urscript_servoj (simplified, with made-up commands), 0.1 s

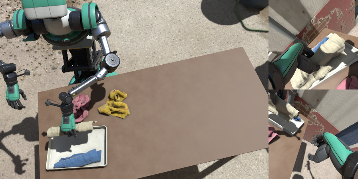R joints 101 74 -88 129 55 -68 61, 503 -228 995, 14 0 -99, 99 1 14, 40, tips 15 19 124, 21 74 125, 4 74 125, -13 74 122, -28 77 109. L joints 80 21 -64 76 39 -72 44, 680 54 959, 11 -1 -99, -99 10 -11, 26, tips 19 -15 125, 20 -58 126, 3 -54 127, -12 -52 122, -28 -89 109. Torso joints 229. Base. Camera 1007 488 2154, -42 -5 -91, 4 100 -7
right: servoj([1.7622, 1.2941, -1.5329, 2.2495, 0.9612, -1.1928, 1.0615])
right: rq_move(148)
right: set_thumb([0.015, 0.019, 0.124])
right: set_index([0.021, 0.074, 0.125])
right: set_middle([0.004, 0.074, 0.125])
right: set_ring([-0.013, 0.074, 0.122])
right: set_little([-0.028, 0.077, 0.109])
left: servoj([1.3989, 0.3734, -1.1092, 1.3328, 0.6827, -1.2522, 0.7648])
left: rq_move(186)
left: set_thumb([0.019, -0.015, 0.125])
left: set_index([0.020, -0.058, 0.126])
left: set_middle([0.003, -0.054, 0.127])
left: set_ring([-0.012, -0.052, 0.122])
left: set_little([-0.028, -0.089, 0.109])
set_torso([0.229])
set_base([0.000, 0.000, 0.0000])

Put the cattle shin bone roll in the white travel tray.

right: rq_move(149)
right: set_middle([0.004, 0.075, 0.125])
right: set_ring([-0.013, 0.075, 0.121])
left: servoj([1.4100, 0.3120, -1.1089, 1.1790, 0.6785, -1.1504, 0.6873])
left: rq_move(226)
left: set_thumb([0.017, -0.043, 0.119])
left: set_index([0.020, -0.044, 0.121])
left: set_middle([0.004, -0.044, 0.122])
left: set_ring([-0.012, -0.049, 0.121])
left: set_little([-0.028, -0.090, 0.109])
set_base([0.000, 0.000, 0.0002])
